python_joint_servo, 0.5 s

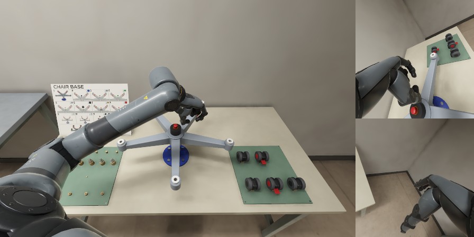R joints -2 69 22 108 50 -87 39, 499 -578 371, 0 -1 -100, 82 -57 0, 96, tips 17 -13 122, 29 106 123, 6 107 125, -18 107 121. L joints 28 50 -24 122 55 -77 13, 558 154 286, 1 0 -100, -79 61 0, 11, tips 17 -27 107, 26 -64 109, 6 -43 75, -13 -40 67. Torso joints 682. Base. Head 23 43. Camera 127 32 716, 67 28 -68, 39 -92 0
right.servo_j([-0.034, 1.211, 0.386, 1.882, 0.866, -1.513, 0.689])
right.gripper.move(0.096)
right.move_thumb(0.017, -0.013, 0.122)
right.move_index(0.029, 0.106, 0.123)
right.move_middle(0.006, 0.107, 0.125)
right.move_ring(-0.018, 0.107, 0.121)
left.servo_j([0.492, 0.875, -0.413, 2.127, 0.965, -1.349, 0.233])
left.gripper.move(0.011)
left.move_thumb(0.017, -0.027, 0.107)
left.move_index(0.026, -0.064, 0.109)
left.move_middle(0.006, -0.043, 0.075)
left.move_ring(-0.013, -0.040, 0.067)
torso.move(0.682)
base.move(0.000, 0.000, 0.000)
head.move(0.400, 0.751)

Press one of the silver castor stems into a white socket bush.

left.servo_j([0.139, 1.052, -0.076, 2.168, 1.178, -1.262, -0.017])
left.move_thumb(0.018, -0.027, 0.107)
left.move_index(0.026, -0.065, 0.109)
left.move_middle(0.006, -0.044, 0.075)
left.move_ring(-0.013, -0.039, 0.067)
